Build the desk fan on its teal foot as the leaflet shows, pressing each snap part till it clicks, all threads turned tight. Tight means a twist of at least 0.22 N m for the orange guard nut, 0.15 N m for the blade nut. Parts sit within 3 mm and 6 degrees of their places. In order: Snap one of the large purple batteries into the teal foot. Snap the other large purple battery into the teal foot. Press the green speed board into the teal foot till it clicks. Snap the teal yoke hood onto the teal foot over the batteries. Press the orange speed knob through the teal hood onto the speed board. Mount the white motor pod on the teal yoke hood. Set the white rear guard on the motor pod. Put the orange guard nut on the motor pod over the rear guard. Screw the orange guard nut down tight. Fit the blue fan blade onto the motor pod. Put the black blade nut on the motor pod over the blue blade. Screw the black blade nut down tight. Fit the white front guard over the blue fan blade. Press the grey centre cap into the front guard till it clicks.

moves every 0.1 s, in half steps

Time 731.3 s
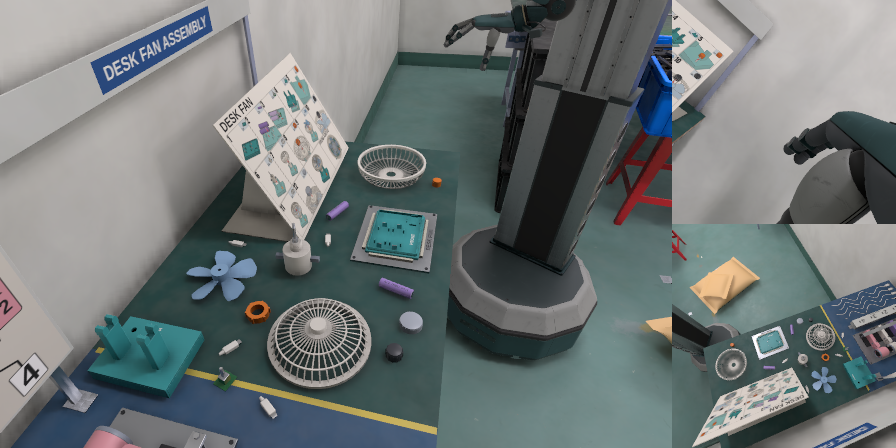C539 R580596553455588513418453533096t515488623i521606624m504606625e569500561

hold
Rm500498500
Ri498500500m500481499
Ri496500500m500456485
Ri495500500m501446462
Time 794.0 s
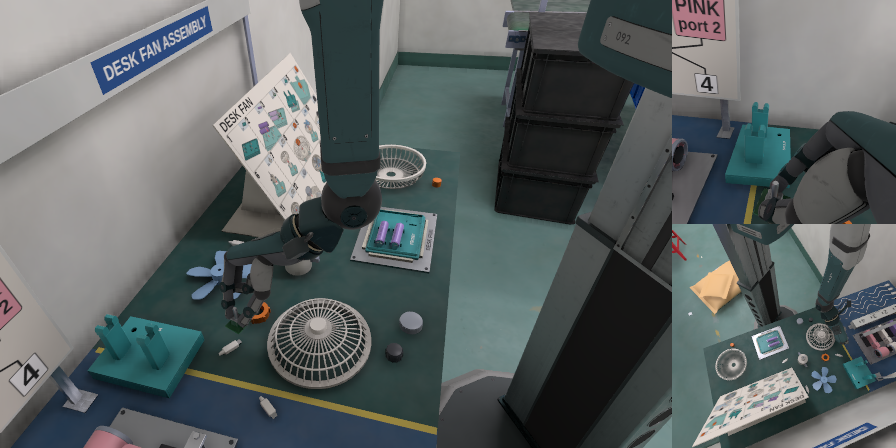C539 R457619347470583453415499552002t515534624i516557626m507544563e506489360

R500500500 B507500572
B507500573
R500500497 B507500571
B506500566
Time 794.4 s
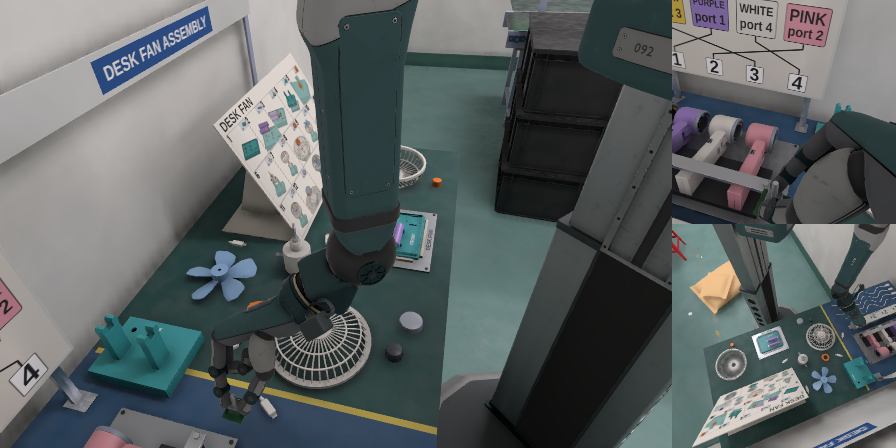C539 R464619315481583448405499533002t515534624i516557626m507544563e508489338

B506500558
B505500547
R498500501 B503500533
B501500518
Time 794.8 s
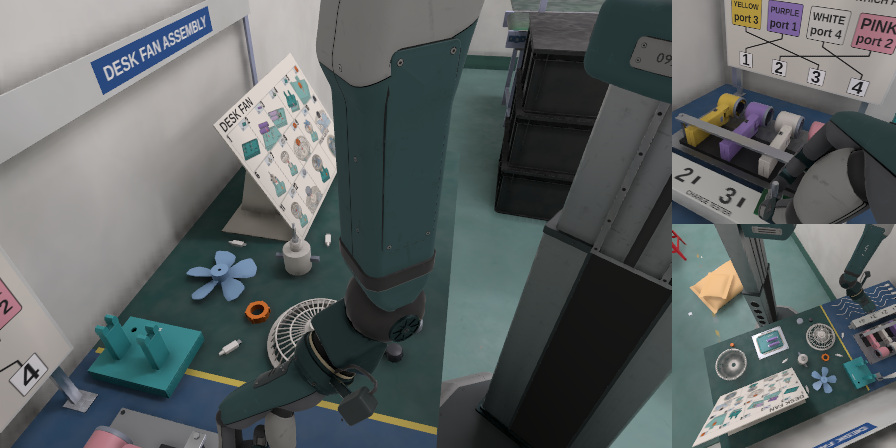C539 R472619294489583446402499519002t515534624i516557626m507544563e513489323

R500498503 B499500506
R500498503 B495500502
B488500504
B481500508
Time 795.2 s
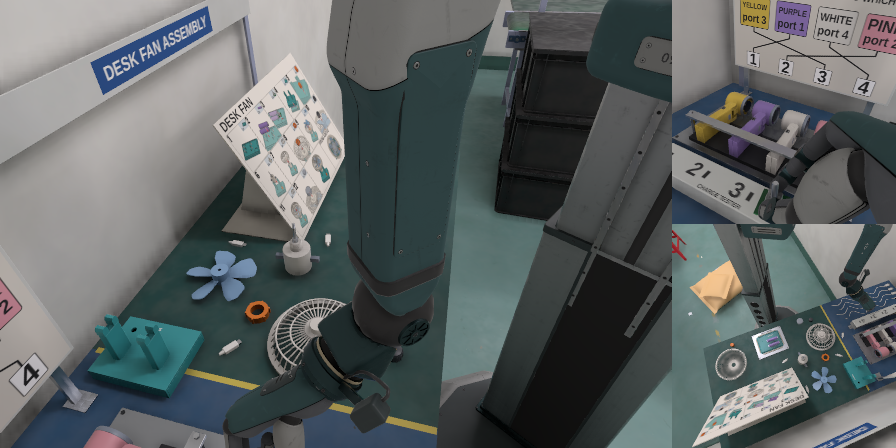C539 R474619293490583445401499517002t515534624i516557626m507544563e515489323

B473500511
B467500515
B461500518
B455499521
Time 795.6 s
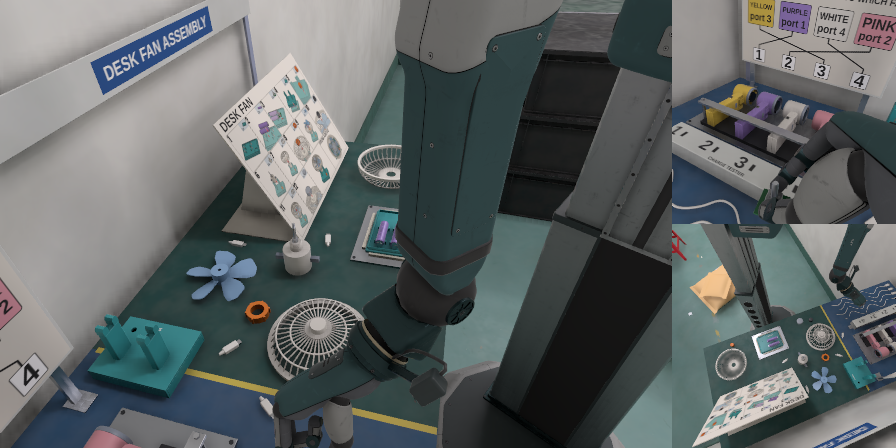C539 R488619298492583445401499513002t515534624i516557626m507544563e527489329

B449499524
B445499525
B441499527
R500500500 B436498530
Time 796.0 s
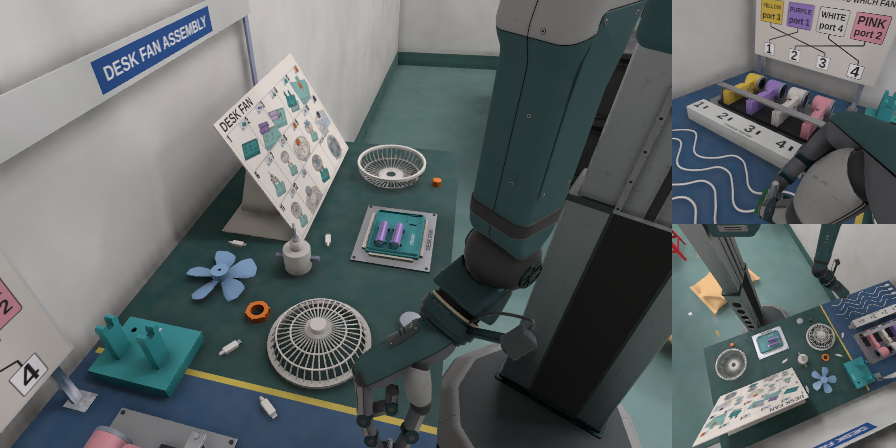C539 R510618307496583445400499505002t515534624i516557626m507544563e546489341

B433498531
B431498531
B429498532
B428498533
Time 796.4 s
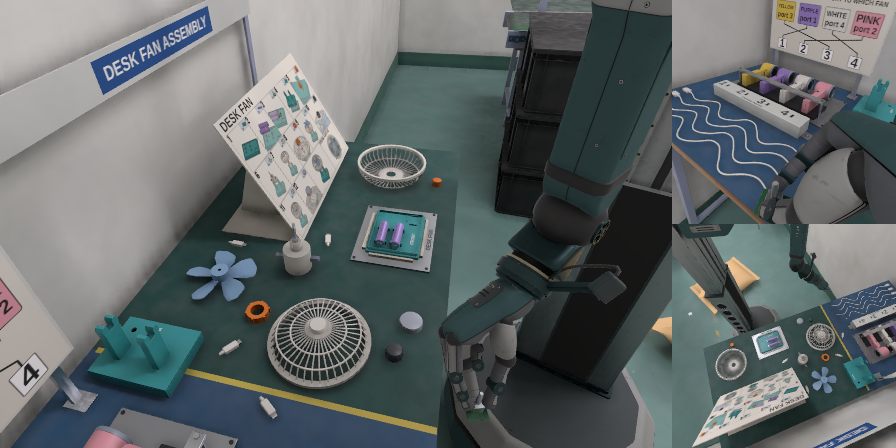C539 R537619320502583444400499495002t515534624i516557626m507544563e570489358

B427498534
B427498534
B428498534
R500500500 B430498533
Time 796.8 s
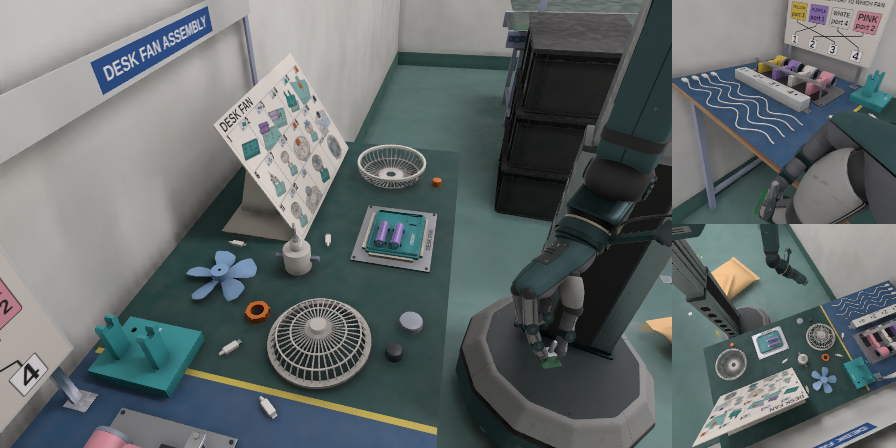C539 R564618337507583445401499485002t515534624i516557626m507544563e593489378

B432498531
B435498530
B438498528
B442498526
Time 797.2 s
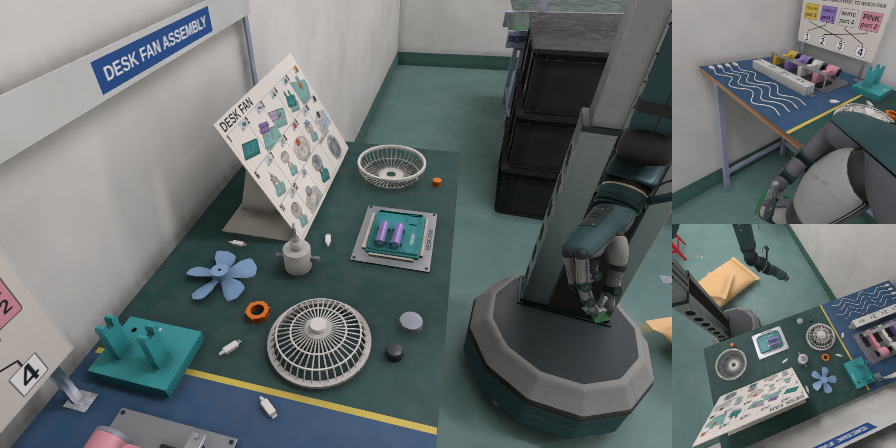C539 R587618355513583446403499476002t515534624i516557626m507544563e612489398

B447498523
B452499521
B459499518
R497502500 B464499517
